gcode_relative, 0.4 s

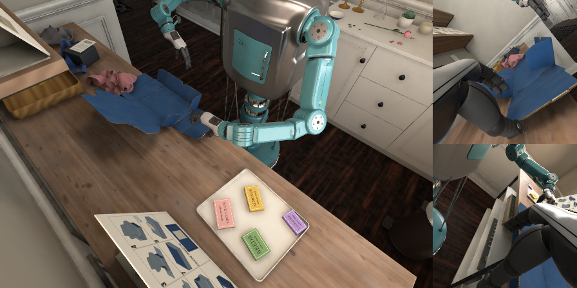R 292 -281 902, 2 12 -99, 15 98 12, 96, tips 15 -11 123, 21 103 125, 4 105 125. L 494 69 860, 6 -50 -87, -12 86 -50, 60, tips 15 -11 124, 21 -85 125, 4 -88 125. Base. Camera 910 531 1575, -45 -41 -80, -70 71 3

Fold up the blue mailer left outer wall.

T1 G91 G1 X4.0 Y0.0 Z20.9
T2 G91 G1 X6.3 Y-12.8 Z7.9 A-11.3 B-1.7 C0.4 S50.4
T2 M100 (thumb) -0.2 -0.5 0.0
T2 M100 (index) -0.1 7.1 0.0
T2 M100 (middle) 0.1 10.6 0.1
